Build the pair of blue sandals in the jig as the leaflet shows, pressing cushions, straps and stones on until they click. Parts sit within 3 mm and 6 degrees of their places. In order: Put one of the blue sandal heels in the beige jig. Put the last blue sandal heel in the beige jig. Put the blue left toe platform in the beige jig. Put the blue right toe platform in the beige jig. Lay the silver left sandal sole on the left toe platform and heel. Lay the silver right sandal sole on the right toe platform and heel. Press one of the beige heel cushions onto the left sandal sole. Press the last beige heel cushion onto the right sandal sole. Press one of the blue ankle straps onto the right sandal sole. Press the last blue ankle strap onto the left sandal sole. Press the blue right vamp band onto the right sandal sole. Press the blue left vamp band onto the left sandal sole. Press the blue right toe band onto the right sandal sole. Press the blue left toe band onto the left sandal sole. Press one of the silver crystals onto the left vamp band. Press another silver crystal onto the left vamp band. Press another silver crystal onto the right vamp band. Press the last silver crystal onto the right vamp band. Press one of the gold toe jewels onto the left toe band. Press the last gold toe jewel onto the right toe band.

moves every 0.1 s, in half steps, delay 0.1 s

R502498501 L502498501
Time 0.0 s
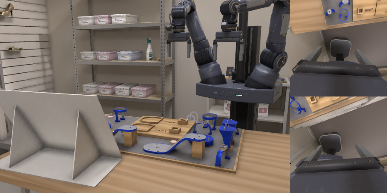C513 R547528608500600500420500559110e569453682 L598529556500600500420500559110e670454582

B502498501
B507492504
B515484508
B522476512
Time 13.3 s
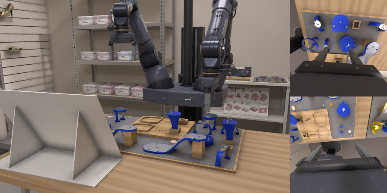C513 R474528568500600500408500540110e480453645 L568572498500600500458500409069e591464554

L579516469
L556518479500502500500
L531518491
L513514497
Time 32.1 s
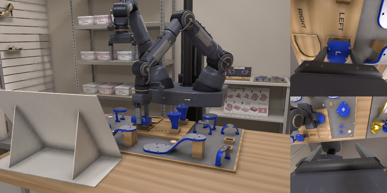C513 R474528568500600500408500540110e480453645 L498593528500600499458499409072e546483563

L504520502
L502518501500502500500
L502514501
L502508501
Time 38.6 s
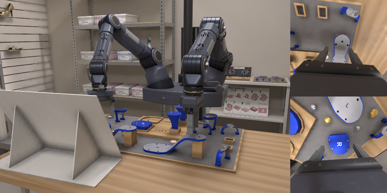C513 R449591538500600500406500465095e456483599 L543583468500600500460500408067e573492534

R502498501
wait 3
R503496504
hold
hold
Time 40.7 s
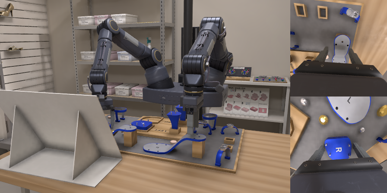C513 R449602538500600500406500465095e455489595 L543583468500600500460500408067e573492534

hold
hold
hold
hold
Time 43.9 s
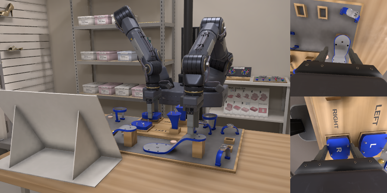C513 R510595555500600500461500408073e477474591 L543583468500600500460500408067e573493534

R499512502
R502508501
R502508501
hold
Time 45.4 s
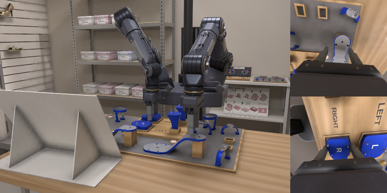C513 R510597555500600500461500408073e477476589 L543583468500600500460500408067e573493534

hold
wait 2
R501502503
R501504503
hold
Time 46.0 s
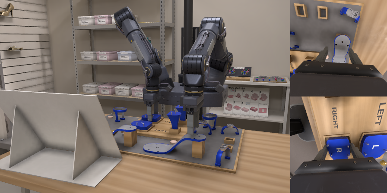C513 R510598555500600500461500408073e477476589 L543583468500600500460500408067e573493534

hold
hold
R499500502500500500517
hold
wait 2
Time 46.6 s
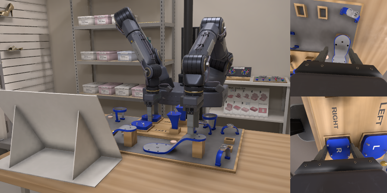C513 R510598555500600500461500408073e477476588 L543583468500600500460500408067e573493534

hold
hold
R502494501
R502486501
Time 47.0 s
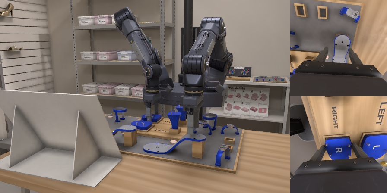C513 R510599555500600500461500408090e477477588 L543583468500600500460500408067e573493534

R502472501
R501456503
R496444498
R493438492
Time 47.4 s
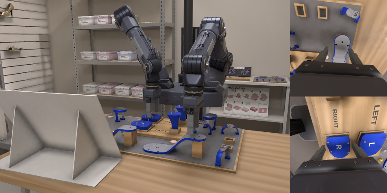C513 R510591555500600500461500408090e477473592 L543583468500600500460500408067e573493534

R483444476500500500478
R469456455
R453474430
R437490409e470542471
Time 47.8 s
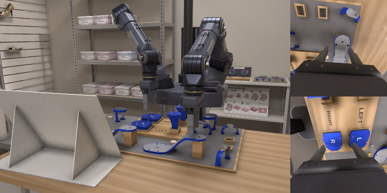C513 R505581548500600500461500408090e474470598 L543583468500600500460500408067e573493534

R428500395
R427502393
R427500393
R425500392
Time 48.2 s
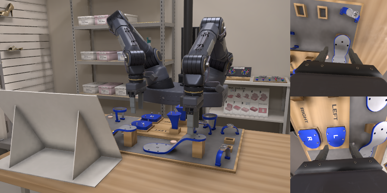C513 R489580525500600501461501408068e468480591 L543583468500600500460500408067e573493534

R429502398
R432506402
R445512420
R462516442
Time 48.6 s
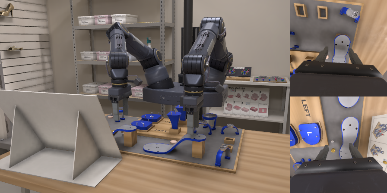C513 R474582504501600501461501408068e468495579 L543583468500600500460500408067e573492534

R479516467
R491514486
R499510497
hold
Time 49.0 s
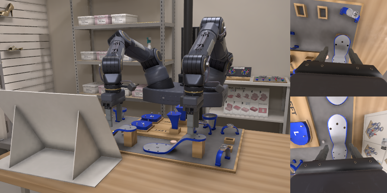C513 R470585498500600500461500408068e471505573 L543583468500600500460500408067e573492534

hold
hold
R501504503500502500500
R499514502
R498532504
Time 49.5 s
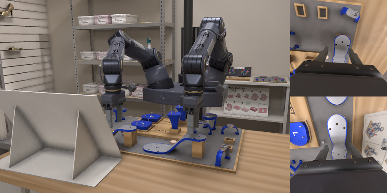C513 R470586497500600500460500408068e471505573 L543583468500600500460500408067e573492534

R498544504
R499548502
R499544502
R501532503
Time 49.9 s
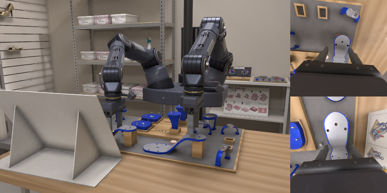C513 R470594497500600500460500408068e471510572 L543583468500600500460500408067e573492534

R501516503
R501504503
hold
R501498503500502500474
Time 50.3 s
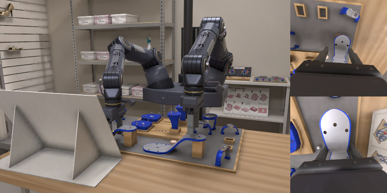C513 R470599498500600500460500408068e471512571 L543583468500600500460500408067e573492534

hold
hold
hold
hold
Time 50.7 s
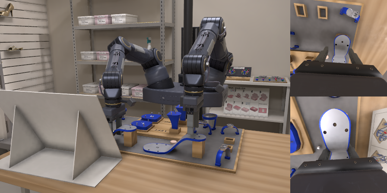C513 R470599498500600500459500409053e471512571 L543583468500600500460500408067e573492534

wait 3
R502492501
R504482502
R513468509
R528458516
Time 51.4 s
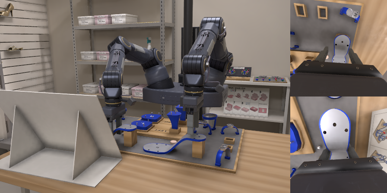C513 R470598497500600500459500409053e471511571 L543583468500600500460500408067e573492534

R550448526
R571448537e505444521
R590452544
R598462551
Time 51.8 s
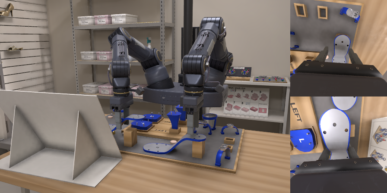C513 R480588502500600500459500409053e471500575 L543583468500600500460500408067e573492534

R606470552
R605476554
R596482550
R583490543
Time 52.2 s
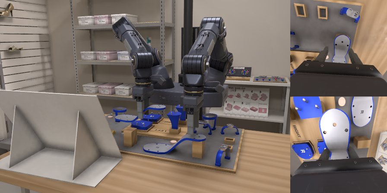C513 R502581513500600500459500409053e477488579 L543583468500600500460500408067e573493534

R560500531
R539508520
R520510510
R506510505
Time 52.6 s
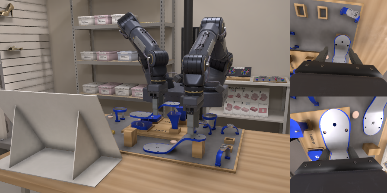C513 R516581519500600500459500409053e483484579 L543583468500600500460500408067e573493534

hold
hold
hold
R499504502
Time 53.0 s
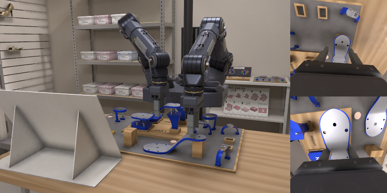C513 R516583520500600500459500409053e483484579 L543583468500600500460500408067e573493534

R499510502
R497516501
R497520501500502500500
R499520502
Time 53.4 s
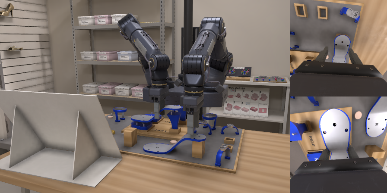C513 R516586520500600500459500409053e483485578 L543583468500600500460500408067e573493534

R499516502
R499512502
R499510502
R501506503
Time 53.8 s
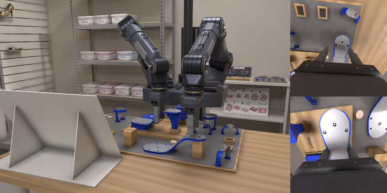C513 R516589520500600500458500409053e483487577 L543583468500600500460500408067e573493534

R501502503
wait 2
R499500502500500500514
R499500502500500500506
hold
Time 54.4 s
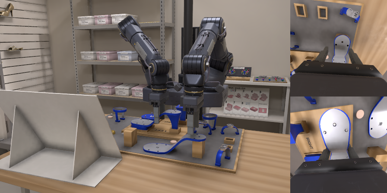C513 R516590520500600500458500409053e483488576 L543583468500600500460500408067e573493534

hold
R501494503 L494498503
R501486503 L484496505
R501472503 L470496509
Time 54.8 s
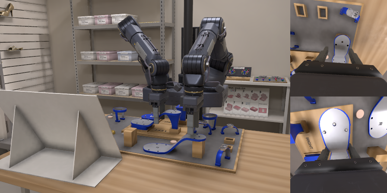C513 R516590520500600501458501409059e483488576 L543583468500600500460500408067e573493534

R501456503 L460500511
R499442502 L458504512
R498434504 L463508510
R492436512500506500479 L474510507
